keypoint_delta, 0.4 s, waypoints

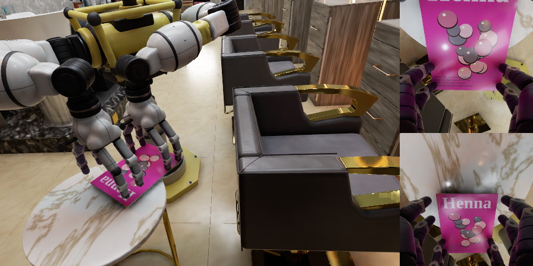R -350 529 617, -1 100 0, -81 -1 58, 184, tips 29 -105 234, 29 105 235, -29 105 235, -29 -104 235. L -236 569 775, 1 100 0, -81 1 59, 169, tips 29 98 235, 29 -97 235, -29 -97 235, -29 99 234. Camera 662, -5 54 84, 100 10 0

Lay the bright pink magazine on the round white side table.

R501518504506497497500502503t500500500i500500500m500500500r500500500 L501499501510500489487501506t500467502i500552501m500552501r500445501
